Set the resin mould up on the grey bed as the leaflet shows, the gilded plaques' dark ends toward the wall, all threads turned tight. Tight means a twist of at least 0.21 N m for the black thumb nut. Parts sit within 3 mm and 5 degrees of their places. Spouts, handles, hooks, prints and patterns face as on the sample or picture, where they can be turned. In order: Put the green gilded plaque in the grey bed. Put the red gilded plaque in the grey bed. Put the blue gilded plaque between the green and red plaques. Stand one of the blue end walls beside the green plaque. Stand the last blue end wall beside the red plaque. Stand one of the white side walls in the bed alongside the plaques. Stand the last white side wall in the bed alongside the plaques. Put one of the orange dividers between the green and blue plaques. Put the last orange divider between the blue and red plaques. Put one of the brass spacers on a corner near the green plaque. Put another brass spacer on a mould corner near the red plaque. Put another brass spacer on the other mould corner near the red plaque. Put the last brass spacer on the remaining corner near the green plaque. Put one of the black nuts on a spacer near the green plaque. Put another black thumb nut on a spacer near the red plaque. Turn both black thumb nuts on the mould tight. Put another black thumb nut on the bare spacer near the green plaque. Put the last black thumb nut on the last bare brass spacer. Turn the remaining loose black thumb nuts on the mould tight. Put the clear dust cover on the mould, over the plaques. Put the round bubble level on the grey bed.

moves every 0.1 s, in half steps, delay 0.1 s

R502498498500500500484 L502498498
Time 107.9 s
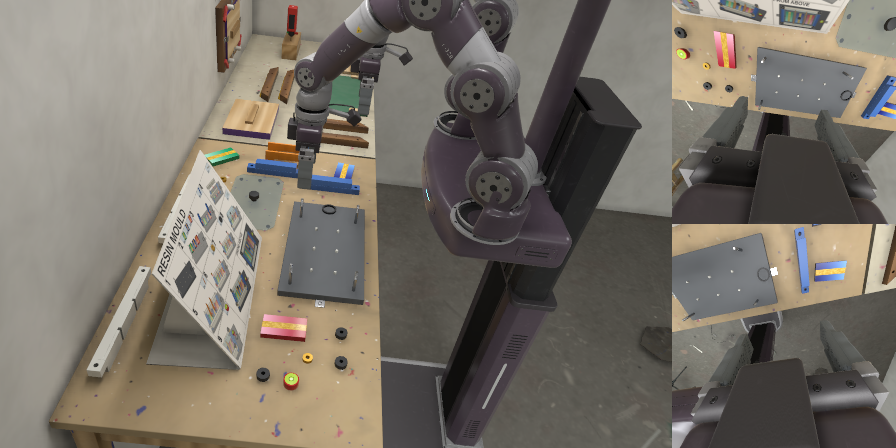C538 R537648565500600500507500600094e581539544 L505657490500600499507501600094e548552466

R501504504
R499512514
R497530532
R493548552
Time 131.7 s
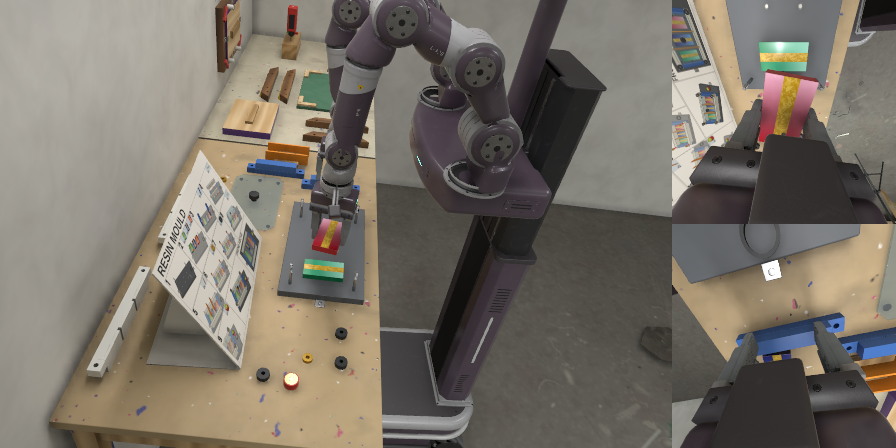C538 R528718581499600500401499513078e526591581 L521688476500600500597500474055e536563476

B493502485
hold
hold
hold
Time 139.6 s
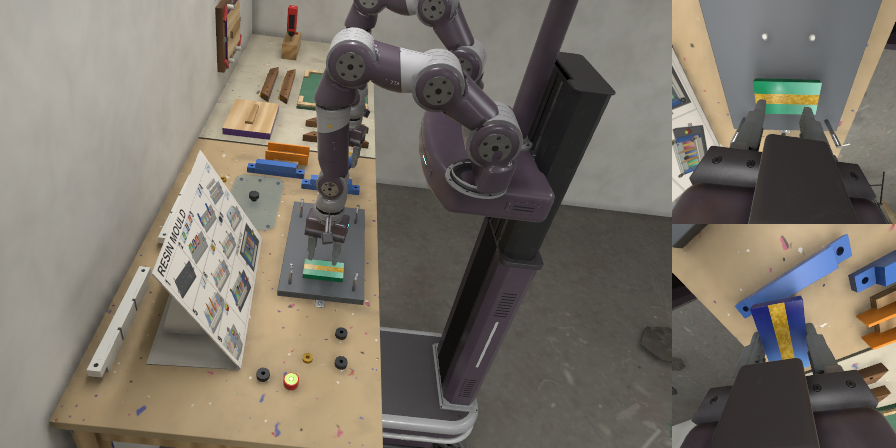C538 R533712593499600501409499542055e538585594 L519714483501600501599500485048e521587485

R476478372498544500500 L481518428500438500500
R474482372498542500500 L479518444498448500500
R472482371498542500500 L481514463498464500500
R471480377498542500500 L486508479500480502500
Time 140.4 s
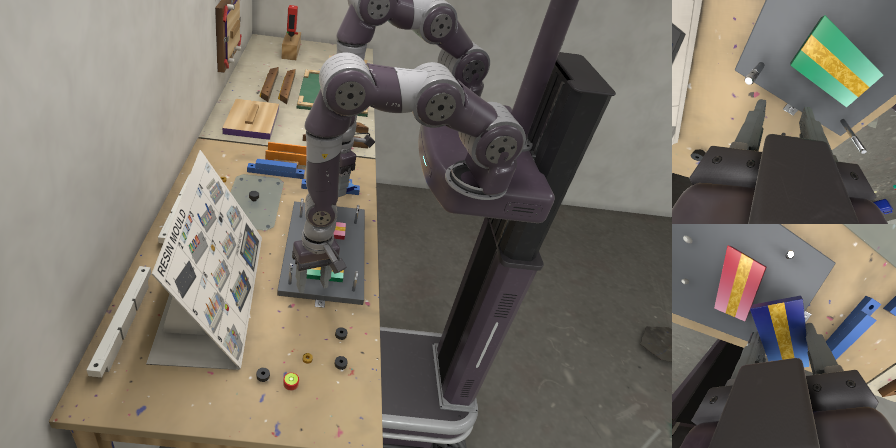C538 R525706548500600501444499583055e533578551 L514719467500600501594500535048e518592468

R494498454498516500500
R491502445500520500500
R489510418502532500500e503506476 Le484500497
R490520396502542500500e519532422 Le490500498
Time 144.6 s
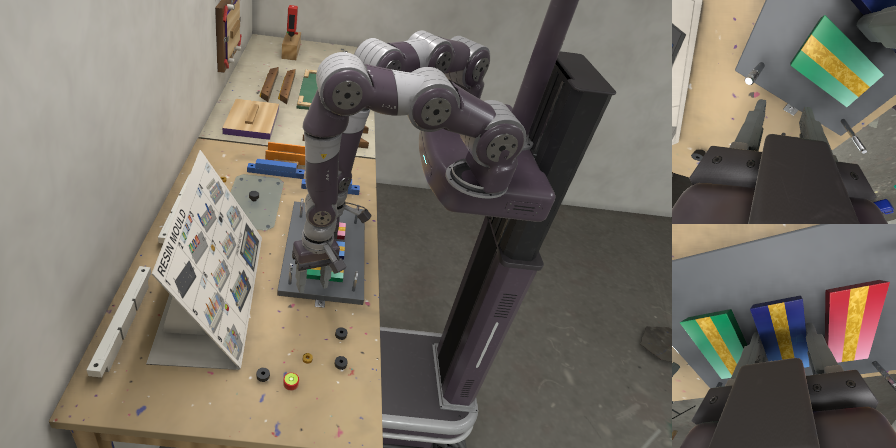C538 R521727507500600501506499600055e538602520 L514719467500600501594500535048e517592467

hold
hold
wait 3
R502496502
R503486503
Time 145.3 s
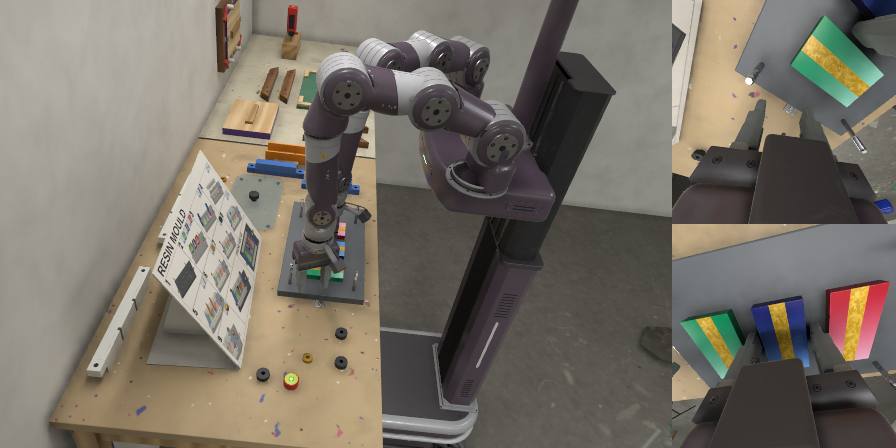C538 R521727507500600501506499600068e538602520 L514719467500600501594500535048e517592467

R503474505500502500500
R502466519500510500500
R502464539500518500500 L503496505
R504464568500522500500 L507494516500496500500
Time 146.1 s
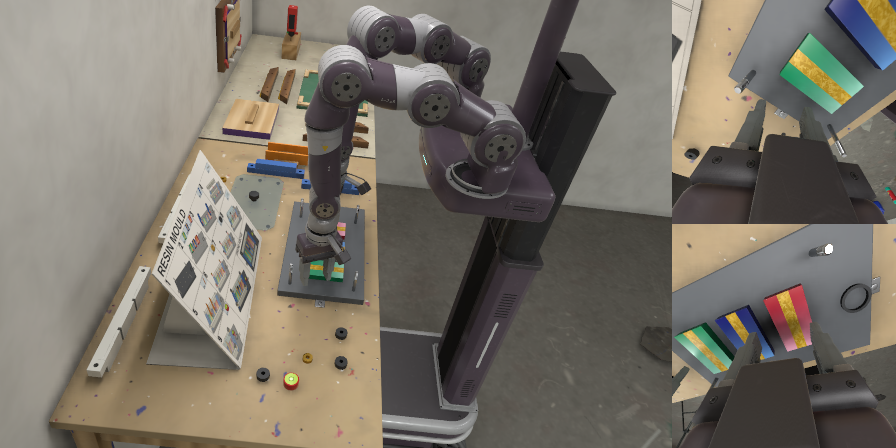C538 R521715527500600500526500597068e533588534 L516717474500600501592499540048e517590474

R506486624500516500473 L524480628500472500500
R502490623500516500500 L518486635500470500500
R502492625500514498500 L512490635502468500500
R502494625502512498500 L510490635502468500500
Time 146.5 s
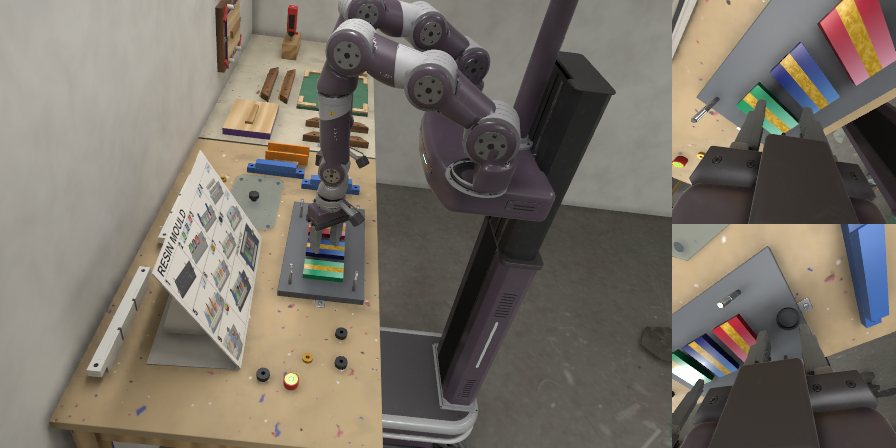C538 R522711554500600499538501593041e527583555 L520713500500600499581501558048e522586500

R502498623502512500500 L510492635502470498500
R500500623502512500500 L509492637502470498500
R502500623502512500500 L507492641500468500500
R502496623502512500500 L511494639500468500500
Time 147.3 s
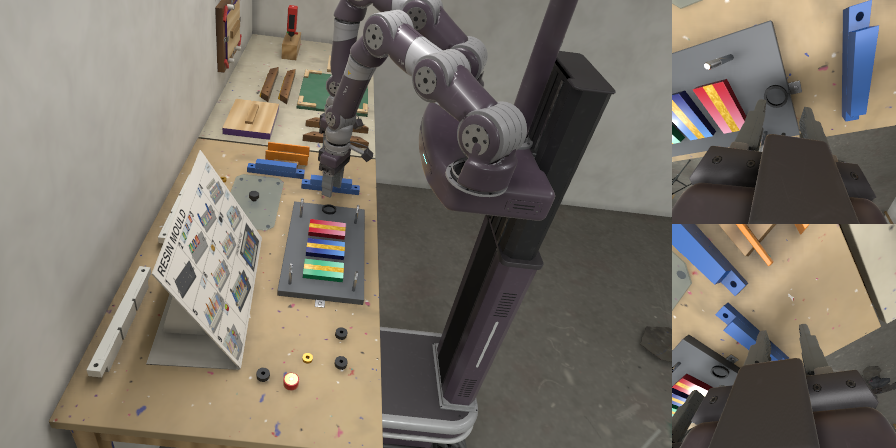C538 R523711608501600500555500584041e533583603 L524711558500600499545501589048e544591536

R502492586502508500500 L511506611504458501500
R502496558502506498500 L508512579502460498500
R501498533502504498500 L504518548502466498500
R501498513 L502520521502478500500
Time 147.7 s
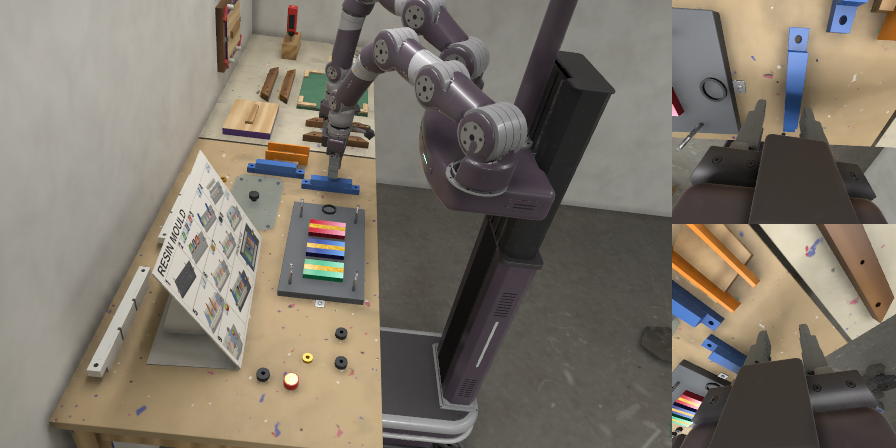C538 R523710627501600499561500580041e539584615 L526713582500600499516501599048e550603544

R502496502 L501520504
hold
hold
hold
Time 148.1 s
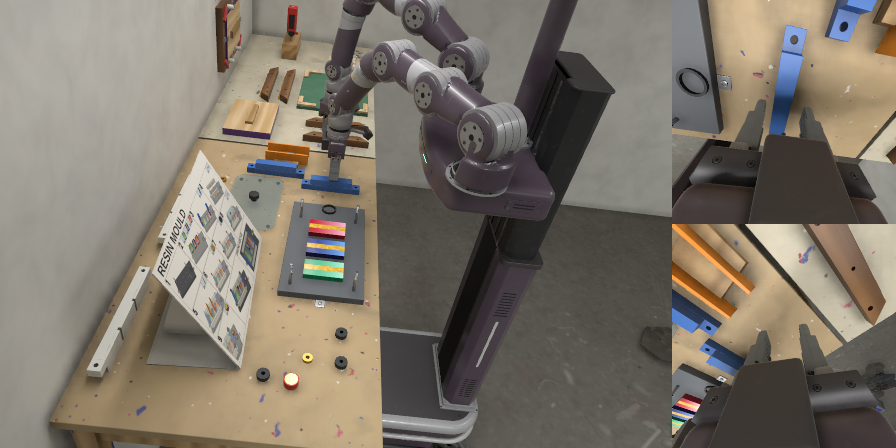C538 R523710629501600500561500579041e540585616 L526717585500600499506501600048e551608545

L500500498
hold
R501498494
hold
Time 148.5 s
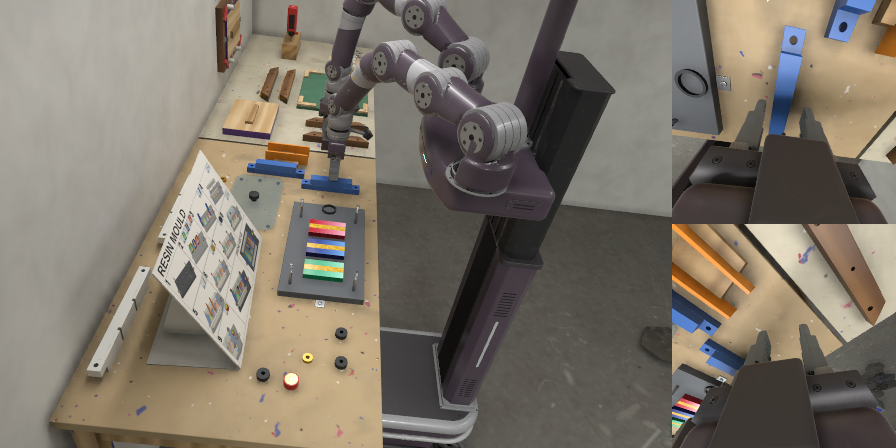C538 R523710629501600500561500579041e540585616 L526717585500600500506500600048e551609545

R501498496
hold
hold
L497508495
L493518492
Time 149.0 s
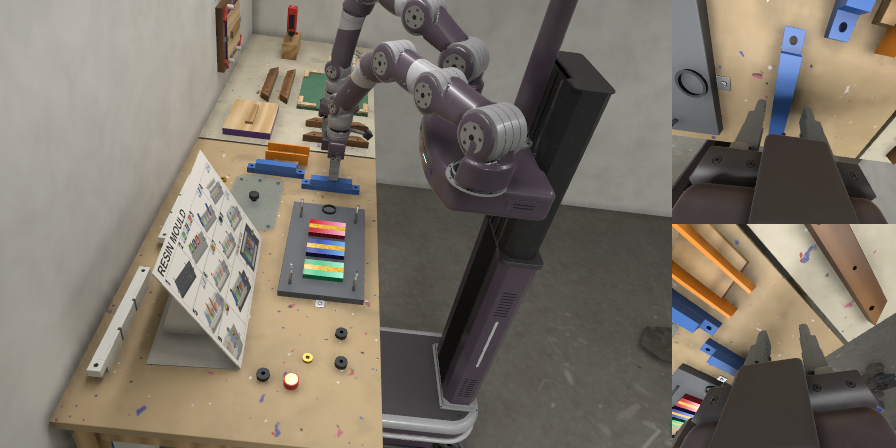C538 R523710628501600500561500579041e540585615 L526717585500600500506500600048e551609545

L495530493
L499538496502498500500
L502534498
L502522498502500500460
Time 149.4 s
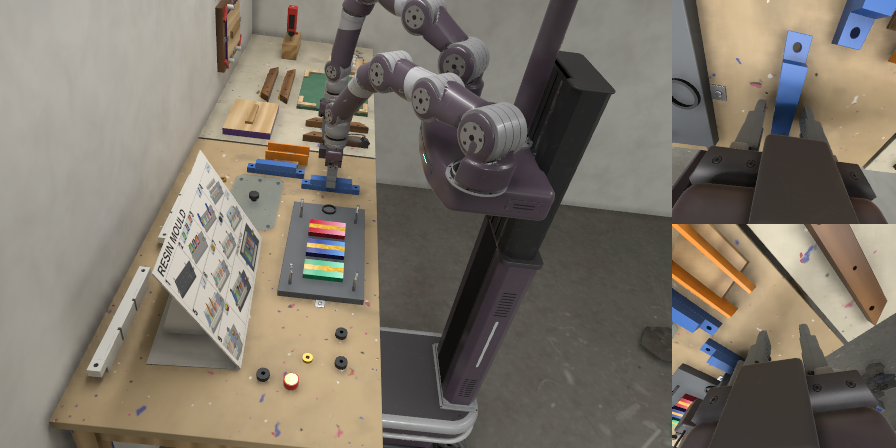C538 R523710628501600500561500579041e540585615 L525725584500600500505500600048e550615545

L503510497500502500460
L501502496500500500460
hold
hold
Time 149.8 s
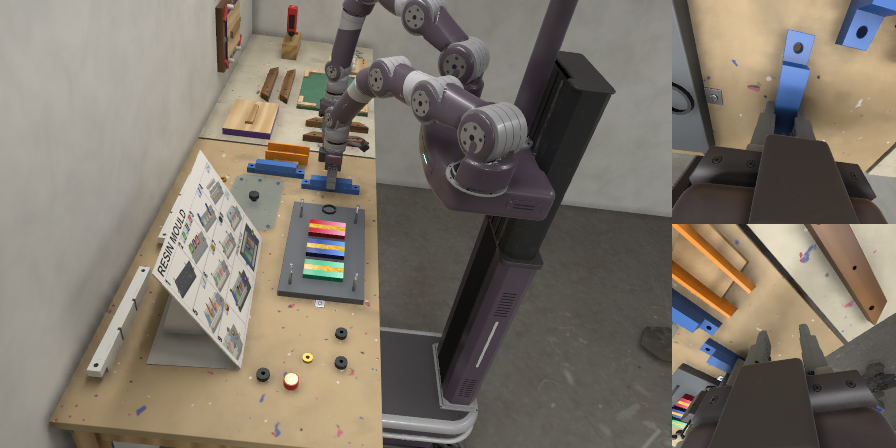C538 R523710628501600500561500579041e540585615 L525727584500600500506500600025e550618544

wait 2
L502500498
R501498496 L502498498
R493500492500498502500 L502488498
R481500486500492502500 L501474494
R461502473500484500500 L500460480
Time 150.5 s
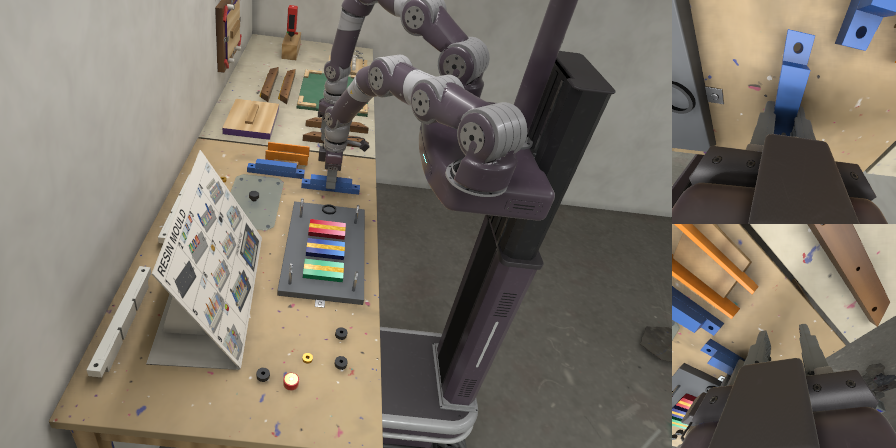C538 R522710627500600499560500580041e539585615 L525725584500600500506500600025e550617544

R445504460500480500500 L498450461
R434502453502476500500 L496440434
R425500449502474502500 L495434407
R416500445500472502500 L497432391
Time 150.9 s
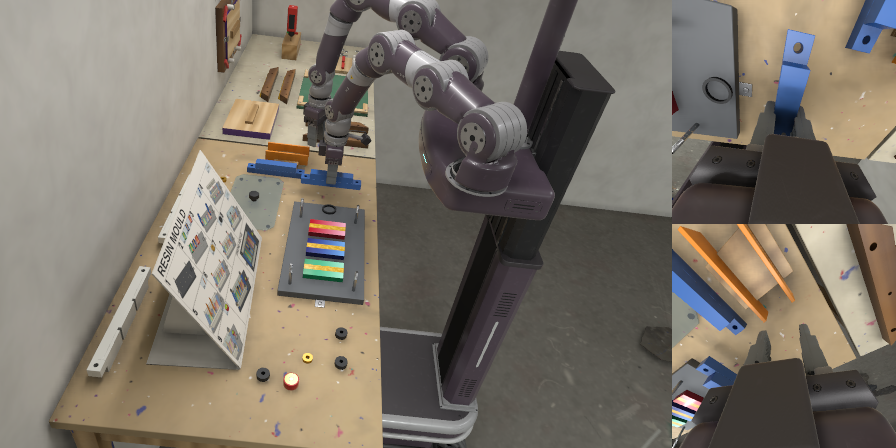C538 R509711619501600500546499589041e533588607 L524714574500600501506499600025e547602542

R409500440500468502500 L496434385498500502500
R409504440500464502500 L495440380
R416508445500464502500 L494448376
R435514458500468502500 L493460372
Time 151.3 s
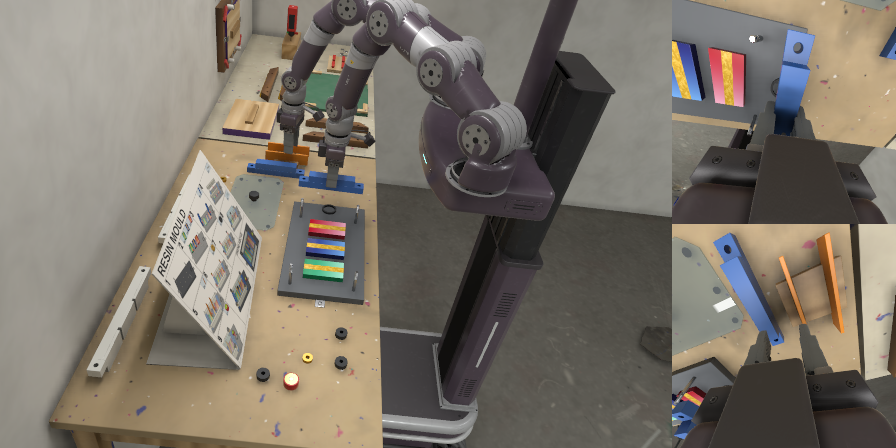C538 R489713607500600500523500597041e525594596 L523701549499600501506499600025e543582530

R459518471500474502500 L494470368
R481520486500484502500 L494484366
R495518495 L494498366
R500510498 L494508366
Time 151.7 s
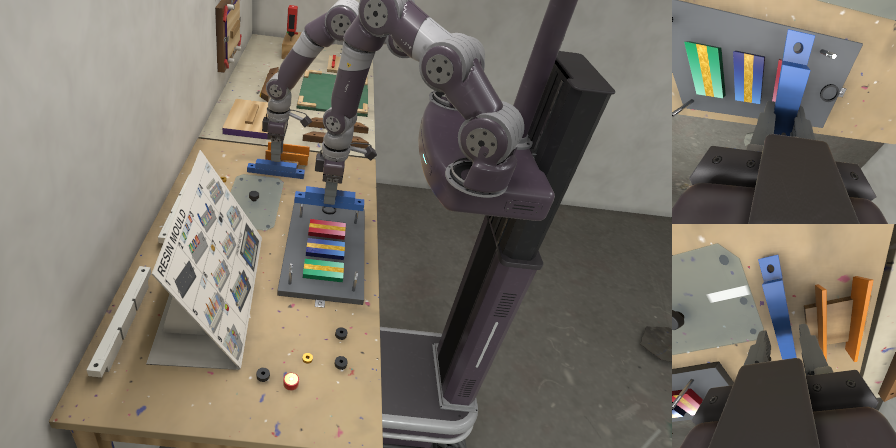C538 R481717601500600500507500600041e522602591 L521696521500600501506499600025e537571514

L492514363
L493518361
R502498498 L496520366
L499520381500500500500
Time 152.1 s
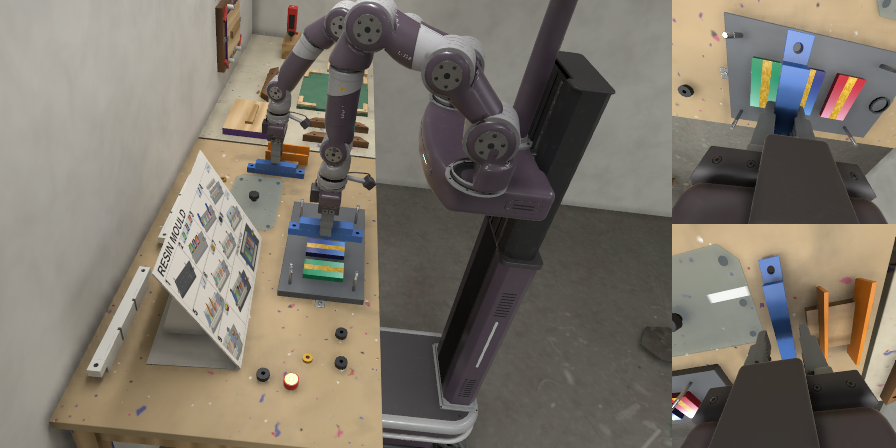C538 R481718601500600500507500600041e522603591 L520699492500600500506500600025e529572493

L495516401
L492510431
L495506458
L498502481
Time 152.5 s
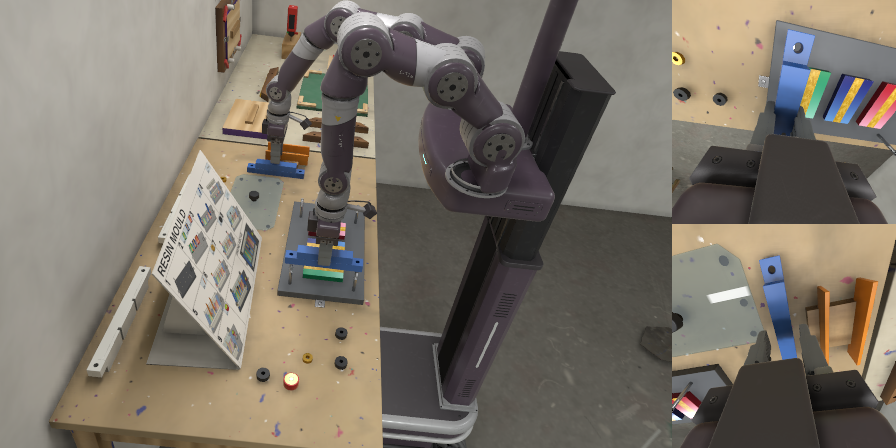C538 R481718601500600500507500600041e522603591 L519703474500600501506499600025e524576475

hold
hold
hold
hold
R504498501 L501498496
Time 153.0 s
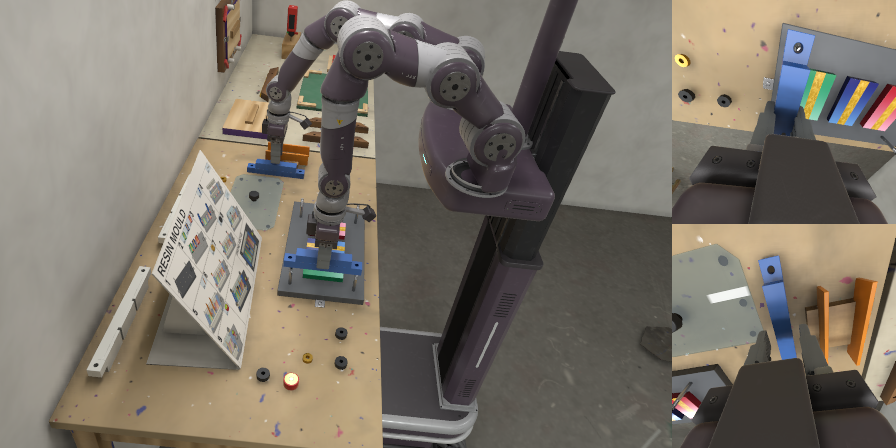C538 R481718601500600500507500600041e522603591 L519704473500600500506500600025e525577473

hold
L502498498
hold
hold
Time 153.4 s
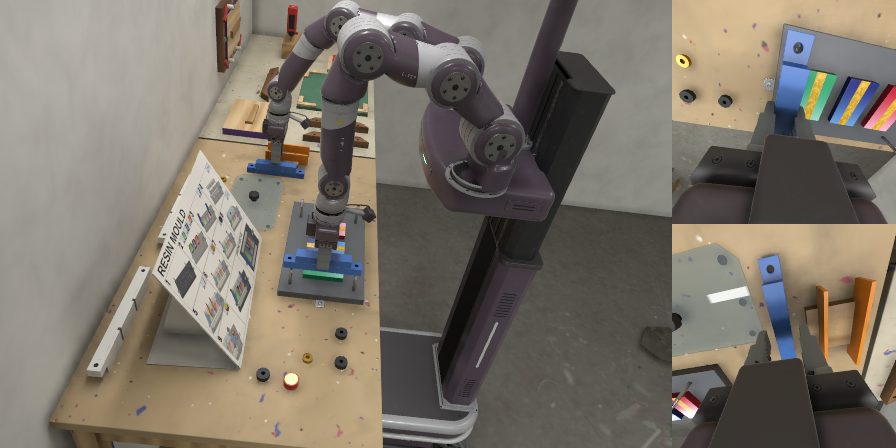C538 R481718601500600500507500600041e522603591 L519704472500600500506500600025e525577472

R500508498
R499520496
R499532496
R500540498
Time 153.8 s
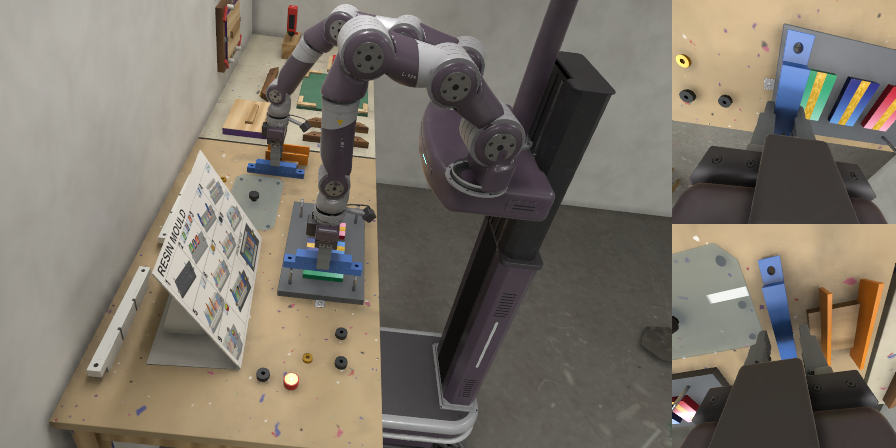C538 R481721601500600500507500600041e521606591 L519704472500600500506500600025e525577472

R502534500
R502522500500500500460
R502510500
hold
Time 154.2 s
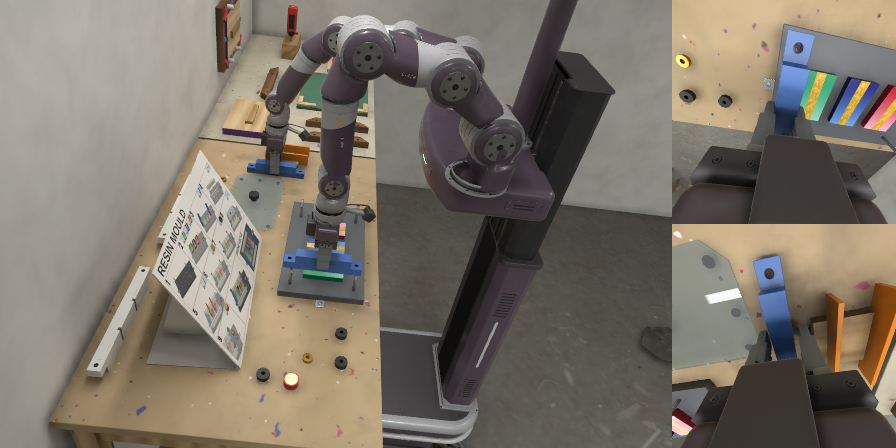C538 R481728601500600500507500600026e521613591 L519704472500600500506500600025e525577472

hold
R502498498
R502488498
R505474497
R514466483500502500500
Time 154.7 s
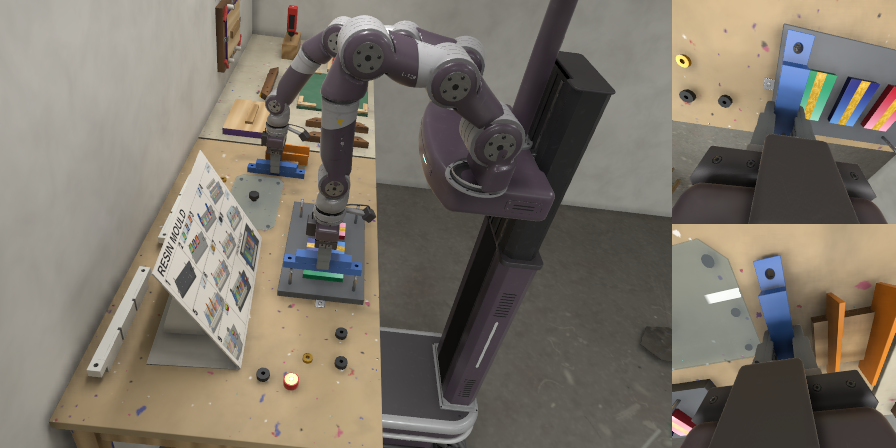C538 R481728601500600500507500600025e521613591 L519704472500600500506500600025e525577472

R524462464500504500500
R539458441500506500500
R556456418500506500500
R566456404500508500500
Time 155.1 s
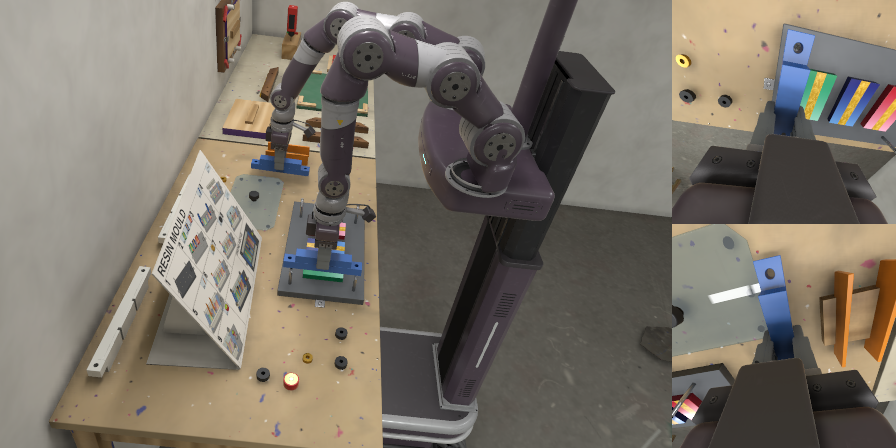C538 R486720594500600500510500600025e521601586 L519704472500600500506500600025e525577472

R571456399498508498500
R571456397498508498500
R571460399498508500500
R562466411498506500500
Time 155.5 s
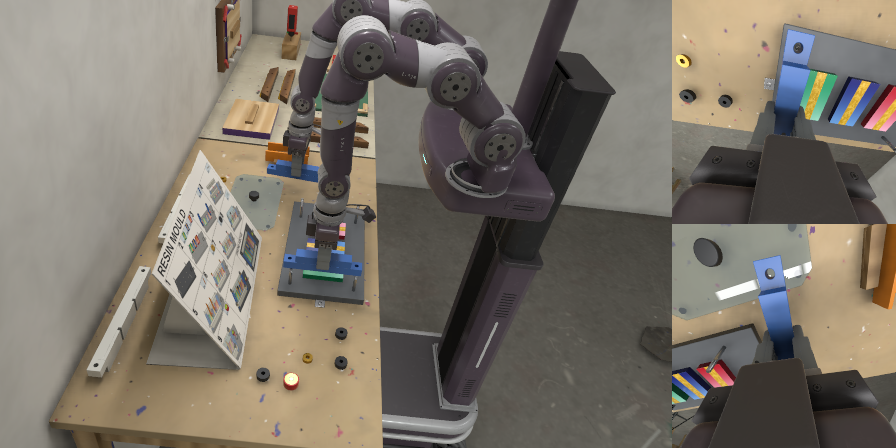C538 R500711572499600501516499599025e524586572 L519704472500600500506500600025e525577472

R553470425498504498500
R547474434498504498500
R544476436
R549480433500498500500
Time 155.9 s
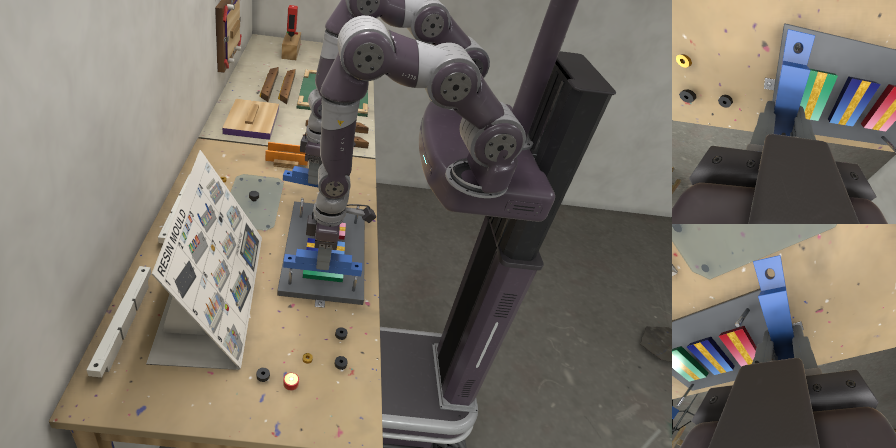C538 R512704555500600500520500598025e530578558 L519704472500600500506500600025e525577472

R552484429500492500500
R540494445498482500500
R526504467498476498500
R511516486500484498500
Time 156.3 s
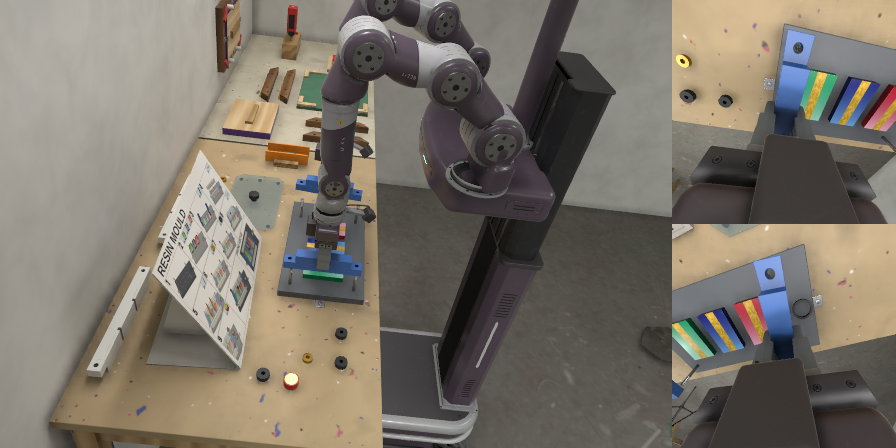C538 R521701541499600500513500599025e535574547 L519704472500600500506500600025e525577472

R503518497500494500500
R502512500
hold
hold
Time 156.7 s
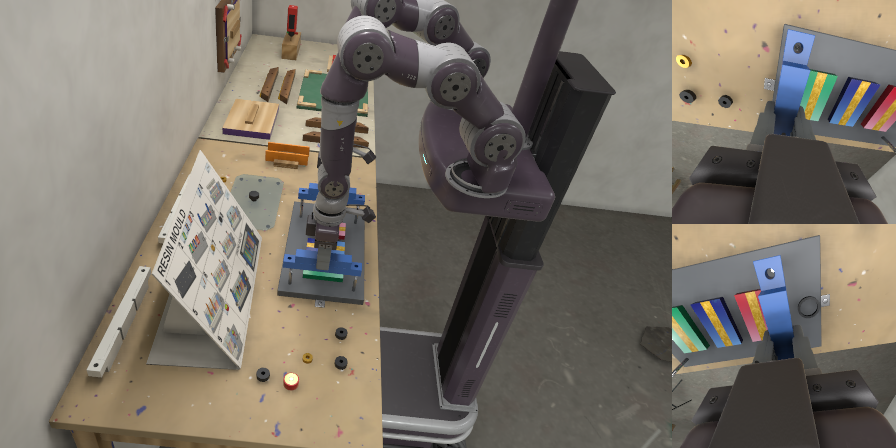C538 R523705540500600500506500600025e535578544 L519704472500600500506500600025e525577472

hold
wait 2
R502498502
R501498504
hold
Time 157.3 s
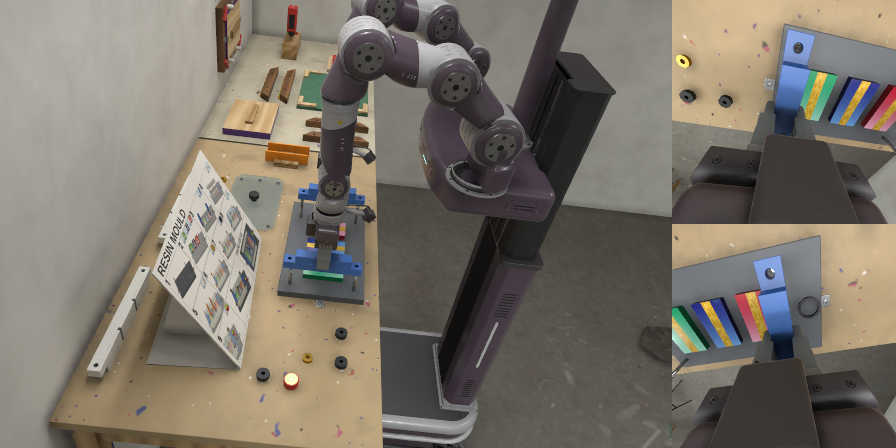C538 R523705539500600500506500600025e535578544 L519704472500600500506500600025e525577472

hold
R502498500
hold
L503498503
R502500502 L507500508
R501502504 L508500510500500498500
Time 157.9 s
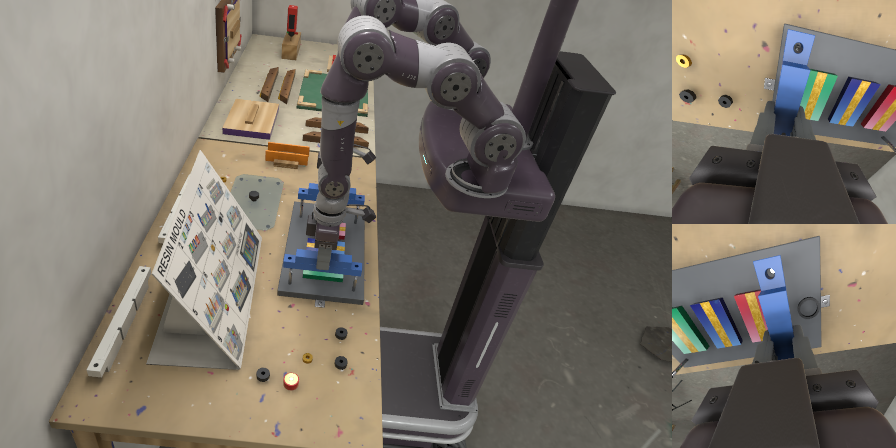C538 R523705540500600500506500600025e534578545 L519704472500600500506500600025e525577472

R501502504 L508500510
R502502502 L505502507
R502504500 L503502505
R502506500 L502502502
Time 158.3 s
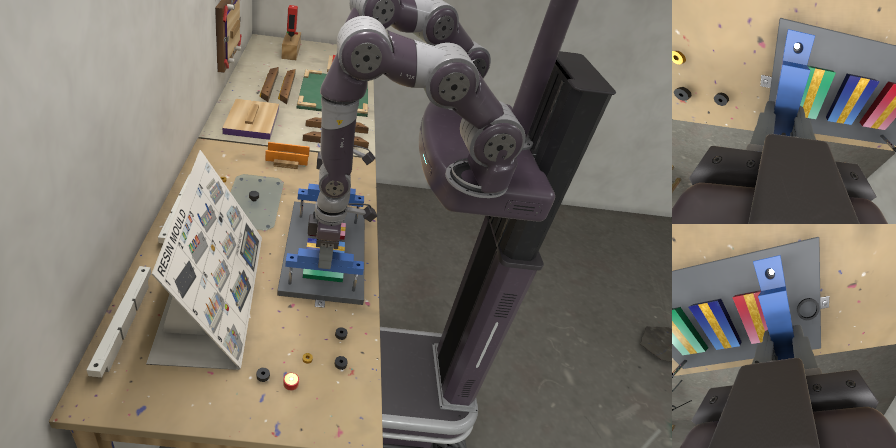C538 R522706540500600500506500600025e534579545 L520705474501600500506499600025e524578474

R502504500 L502502500
R502506500 L502504500
R502508500 L502508500
R502508500 L502510500
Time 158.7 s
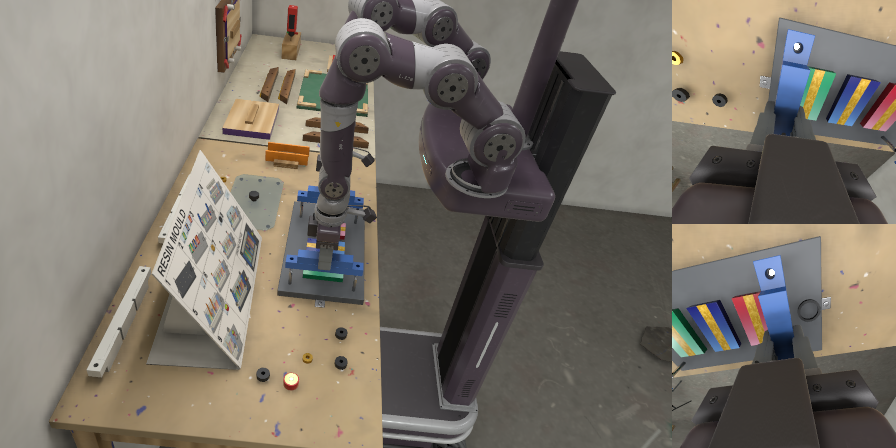C538 R522707540500600500506500600025e533580544 L520706474501600501506499600025e524579474

R502508502 L502508500
R503510503 L502508502
R504510501 L503508503
R502508500 L504508501
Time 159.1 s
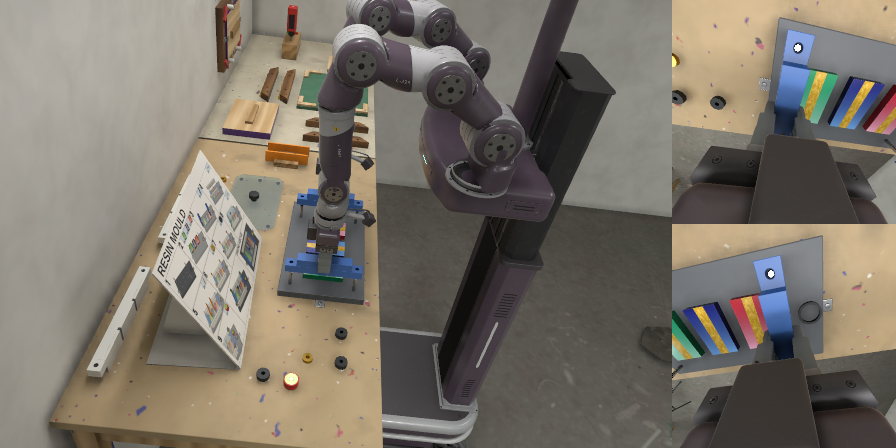C538 R522710540500600500506500600025e532583544 L520708474501600501506499600025e522581474

R502508500 L502508500
R502508500 L502508500
R502506500 L502504502
R503504503 L502504502
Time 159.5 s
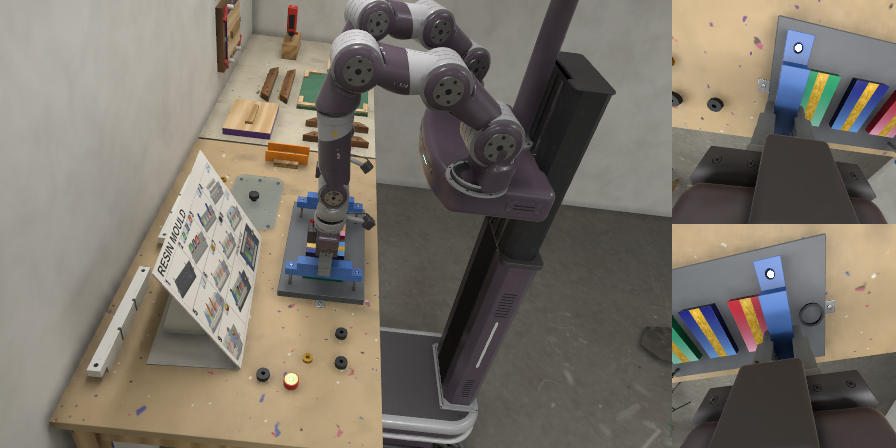C538 R522712540500600500506500600025e532585544 L520711474501600501506499600025e522584474

R502498500 L502498500
R502498502 L502494500
R502496502
hold
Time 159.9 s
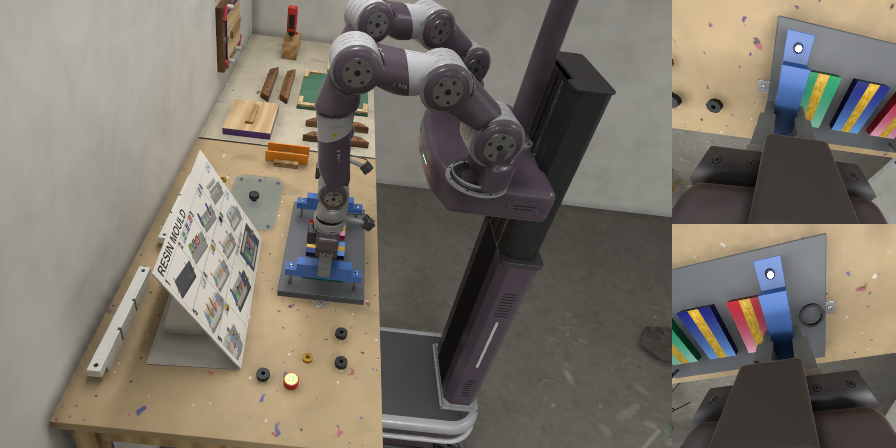C538 R522713540500600500506500600025e532585544 L520711474501600501506499600025e521584474

hold
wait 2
R503500505 L503500505
R505504505 L503502505
R504502501 L502502500
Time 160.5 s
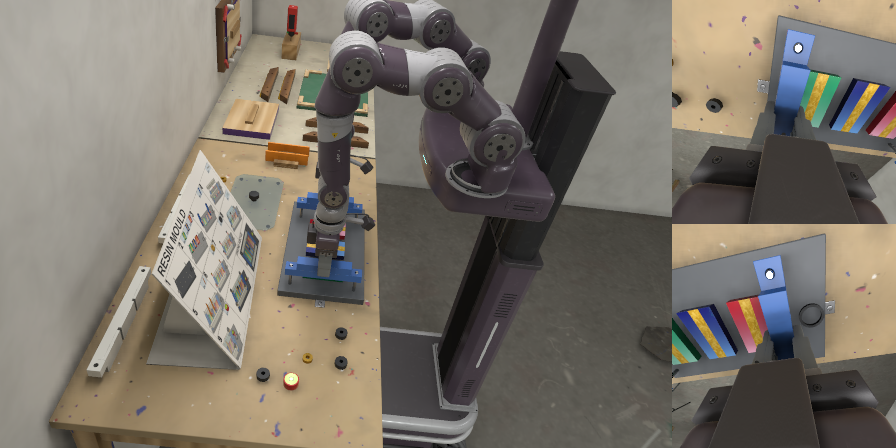C538 R522713540500600500506500600025e532585544 L520711474501600500506499600025e521584474

R501500494 L503502495
L501500494
R500496498 L500498498
R503498503 L501498504
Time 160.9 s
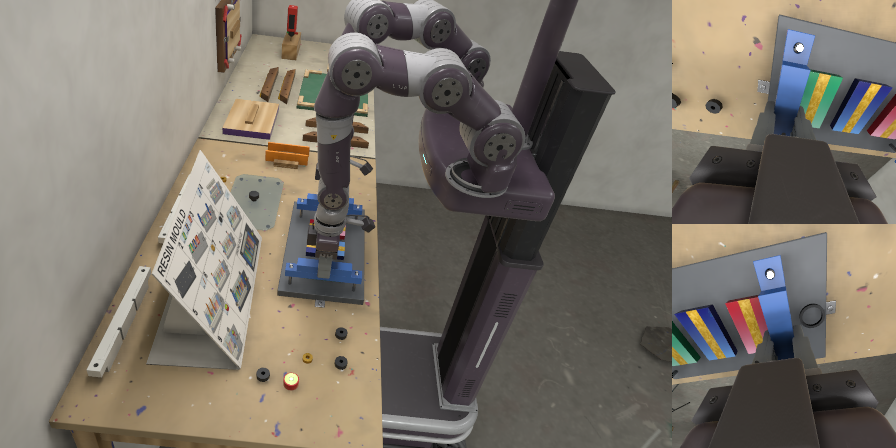C538 R522714540501600501506499600025e532586543 L520712474501600501506499600025e521585473

R503498507 L502498509
L501496504
R504498501 L502496500
hold
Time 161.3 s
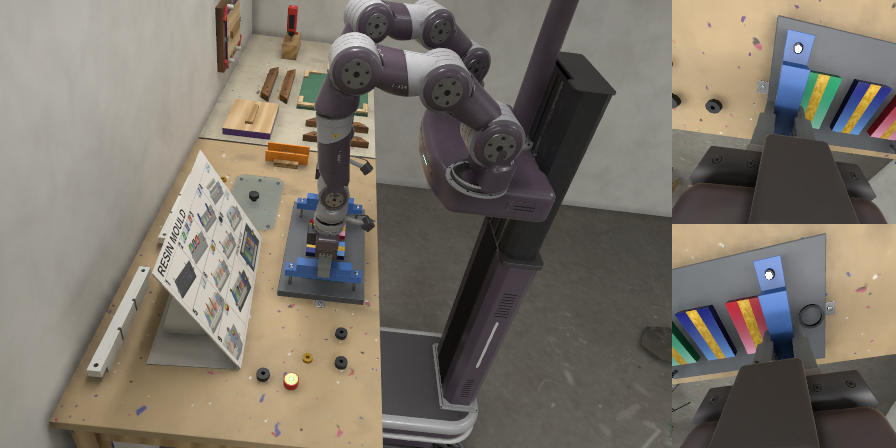C538 R522713540500600500506500600025e531586544 L520712474501600500506500600025e521585474

hold
hold
hold
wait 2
L503498503
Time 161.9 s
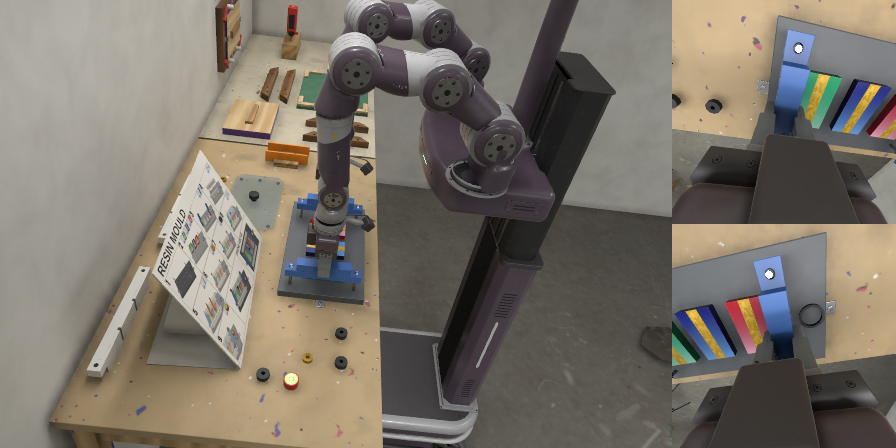C538 R522714540500600500506500600025e532586544 L520712474501600501506499600025e521585474

hold
hold
hold
R502498502
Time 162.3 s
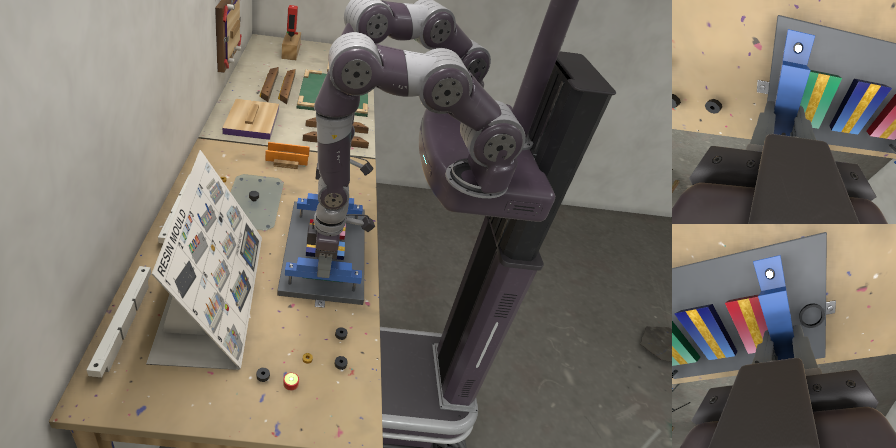C538 R522714540500600500506500600025e532586544 L520712474501600501506499600025e521585474

R502500502 L502498500502502500500
R502504502 L502504500
R502508500 L502508500500500500500
R502508502 L503508503
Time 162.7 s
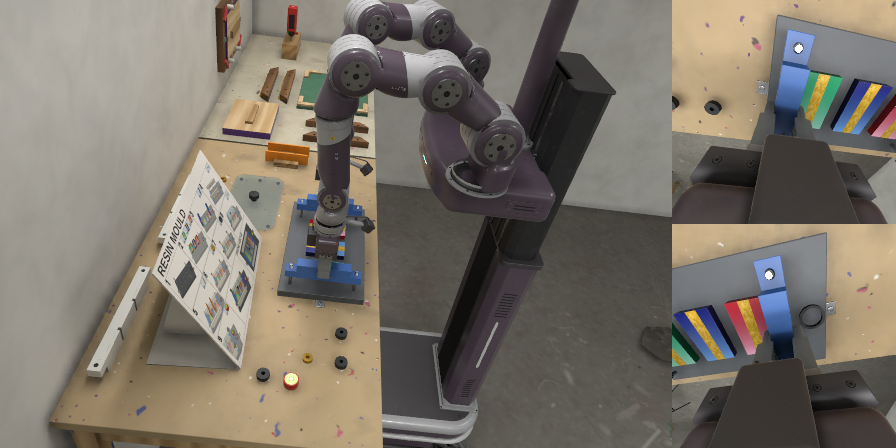C538 R522714540500600500506500600025e531587544 L520713474501600502507498600025e521586473

R503508503 L503508503
R503508503 L502508500
R502510500 L502510500
R502510502 L502508502
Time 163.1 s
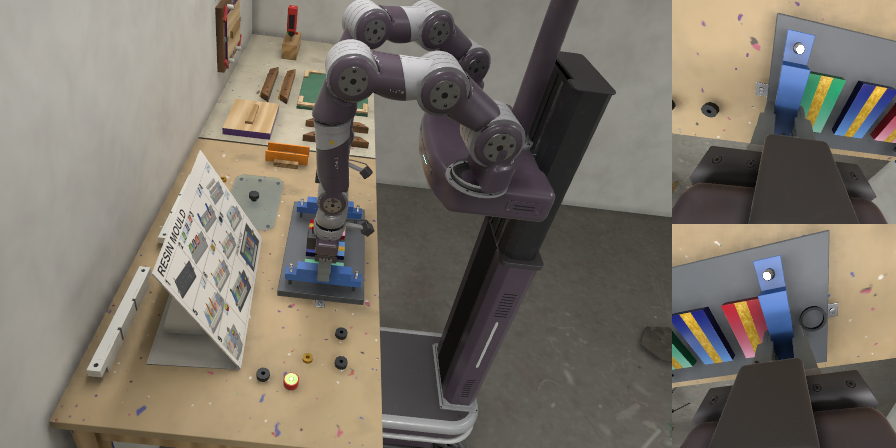C538 R523717540500600500506500600025e531589544 L520715474501600501506499600025e520588474

R502508502 L502508502
R502508502 L502508500
R502508502 L504508501
R503508503 L503508503
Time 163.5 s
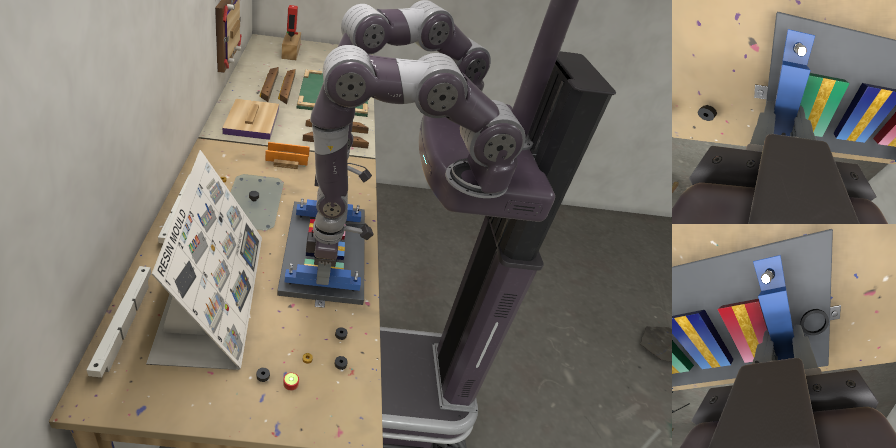C538 R522719540500600500506500600025e531592544 L520718474501600501506499600025e519591473

R502510502 L502508502
R502510502 L502510500
R502508502 L502508500
R502504502 L502504502
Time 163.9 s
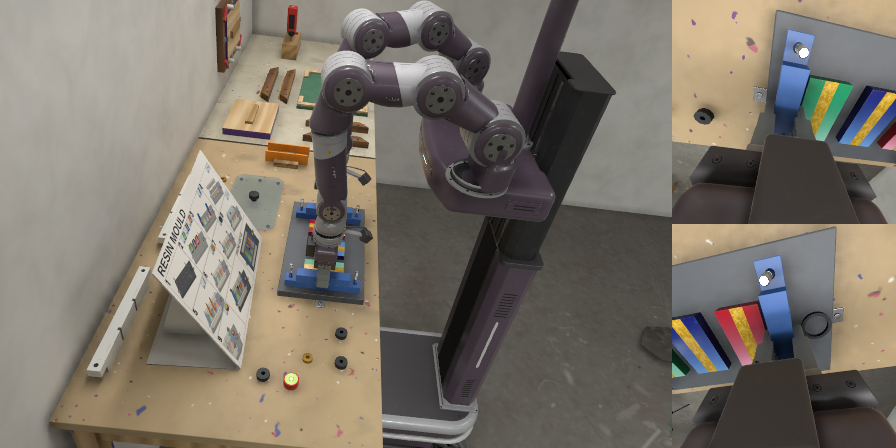C538 R522722540500600500506500600025e531594544 L520720474501600501506499600025e519593473

R502502502 L503502503
hold
hold
R503500503502500500512 L502498500500500500512
